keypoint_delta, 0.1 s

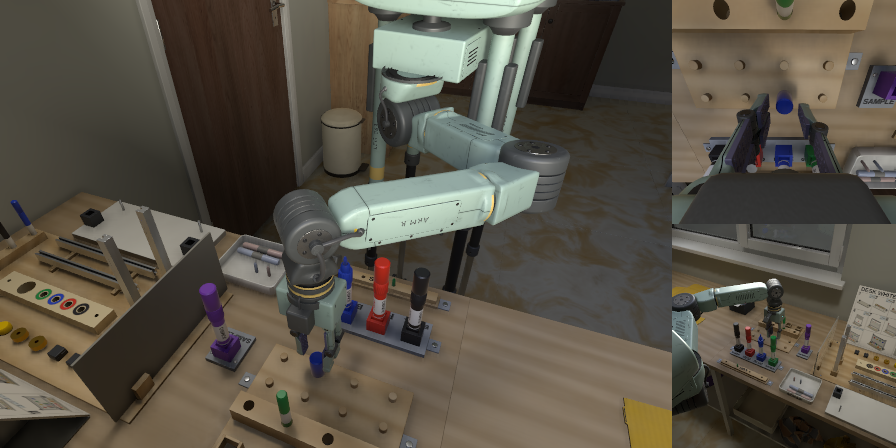R -42 541 371, 0 100 0, -92 0 38, 37. Base. Camera 1355, -1 62 79, 100 2 0

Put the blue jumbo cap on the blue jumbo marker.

R500505500500500500500500500
